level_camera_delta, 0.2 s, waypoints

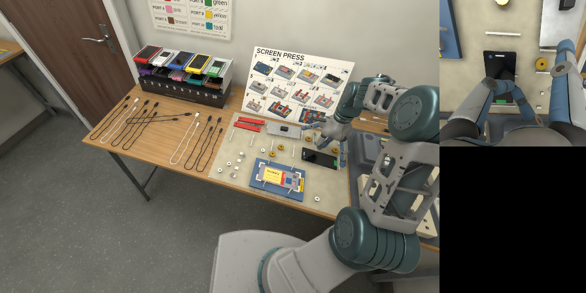R 422 635 479, 0 100 1, 87 -1 49, 0, tips 0 -8 157, 108 0 151, 0 9 157, -103 0 153. Base. Camera 691, 0 80 60, 100 0 0

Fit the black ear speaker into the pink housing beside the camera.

R465488461499477500500t500509495i502500500m500486492r503500501 B500500500
